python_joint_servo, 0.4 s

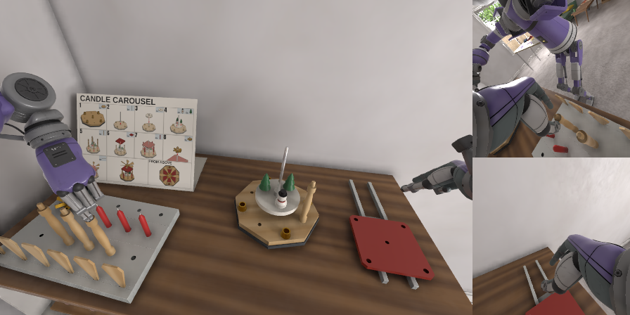R joints 131 72 -117 108 -139 47 -59, 598 -339 973, 44 39 -81, 66 -75 0, 22, tips 15 21 125, 15 73 126, 6 43 74, -10 40 66. L joints 142 70 -124 87 -46 94 69, 405 355 982, 0 0 -100, 56 83 0, 17, tips 15 -24 124, 15 -70 125, 6 -44 74, -10 -40 66. Torso joints 417. Base. Head 9 36. Camera 177 13 1314, 80 12 -59, 15 -99 0
right.servo_j([2.286, 1.251, -2.047, 1.883, -2.419, 0.828, -1.026])
right.gripper.move(0.022)
right.move_thumb(0.015, 0.021, 0.125)
right.move_index(0.015, 0.073, 0.126)
right.move_middle(0.006, 0.043, 0.074)
right.move_ring(-0.010, 0.040, 0.066)
left.servo_j([2.482, 1.214, -2.160, 1.525, -0.810, 1.638, 1.196])
left.gripper.move(0.017)
left.move_thumb(0.015, -0.024, 0.124)
left.move_index(0.015, -0.070, 0.125)
left.move_middle(0.006, -0.044, 0.074)
left.move_ring(-0.010, -0.040, 0.066)
torso.move(0.417)
base.move(0.000, 0.000, 0.000)
head.move(0.155, 0.633)

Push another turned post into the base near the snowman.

right.move_index(0.015, 0.073, 0.125)
left.servo_j([2.420, 1.210, -2.167, 1.520, -0.824, 1.583, 1.158])
left.gripper.move(0.016)
left.move_thumb(0.015, -0.025, 0.124)
left.move_index(0.014, -0.069, 0.125)
left.move_ring(-0.010, -0.040, 0.065)
